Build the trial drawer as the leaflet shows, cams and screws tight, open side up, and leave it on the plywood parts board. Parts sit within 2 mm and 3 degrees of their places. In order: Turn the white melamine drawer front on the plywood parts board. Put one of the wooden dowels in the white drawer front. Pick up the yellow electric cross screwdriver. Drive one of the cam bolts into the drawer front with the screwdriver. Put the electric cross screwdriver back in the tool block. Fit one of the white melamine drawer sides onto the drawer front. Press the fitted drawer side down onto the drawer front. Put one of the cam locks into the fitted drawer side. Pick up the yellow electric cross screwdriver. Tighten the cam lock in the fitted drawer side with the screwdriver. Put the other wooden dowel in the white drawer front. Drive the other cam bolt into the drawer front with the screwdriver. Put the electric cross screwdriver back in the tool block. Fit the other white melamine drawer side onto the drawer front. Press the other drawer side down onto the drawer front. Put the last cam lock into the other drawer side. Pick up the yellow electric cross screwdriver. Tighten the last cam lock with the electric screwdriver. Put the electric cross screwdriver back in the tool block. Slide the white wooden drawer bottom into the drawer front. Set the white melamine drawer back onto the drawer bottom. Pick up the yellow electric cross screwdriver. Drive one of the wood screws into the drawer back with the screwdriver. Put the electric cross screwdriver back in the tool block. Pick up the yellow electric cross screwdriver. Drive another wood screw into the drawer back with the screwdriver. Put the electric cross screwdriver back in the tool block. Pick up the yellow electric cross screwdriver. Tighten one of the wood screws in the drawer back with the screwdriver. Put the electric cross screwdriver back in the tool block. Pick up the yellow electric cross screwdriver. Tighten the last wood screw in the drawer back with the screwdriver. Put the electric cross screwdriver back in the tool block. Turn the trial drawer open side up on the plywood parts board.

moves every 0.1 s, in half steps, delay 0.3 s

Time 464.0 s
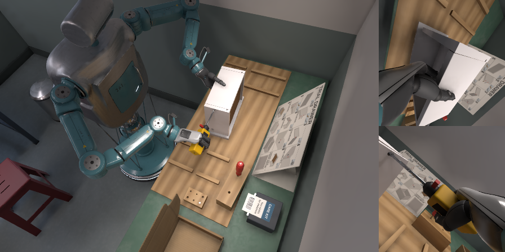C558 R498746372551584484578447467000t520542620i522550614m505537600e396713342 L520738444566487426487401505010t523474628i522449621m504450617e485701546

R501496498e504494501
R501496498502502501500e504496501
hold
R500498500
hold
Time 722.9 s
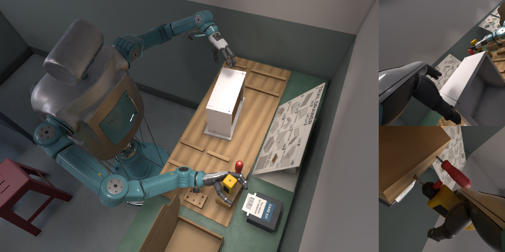C558 R526748322566498425574487565066t515506624i521587625m504587625e416718319 L523723468520590460446544572096t515513623i521394624m504394625e446725531

R463502542 Lt500486501i500509501m500510500
R433502577 Lt500485501i500511501m500513500
R417500593501498498500 Lt500494500i500513500m500513500
R414490589503492500500e466516478 Lt500495500i500504500m500506500
R417458571510476500500e456488451 Li500505500m500504500
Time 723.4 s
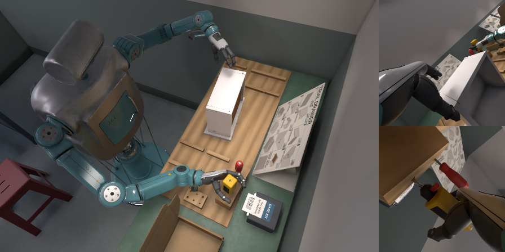C558 R523749325566497425574487565066t515506624i521587625m504587625e410728318 L523723468520590460446544572093t515506624i521398625m504398625e446725531

R418428552517460500500e441464428 L499498487500504497500t500493500i500502500m500501500
R419410538523452499500e429446420 L495488442498516489500t500488500i500506500m500503500
R424404531523446499500e423438425 L492480398498530479500t500501500i500501500m500501500
R433404526522444501500e422434437 L491478378497536473500t500504500
R442408520522444503500e426438449 L491478375498534472500
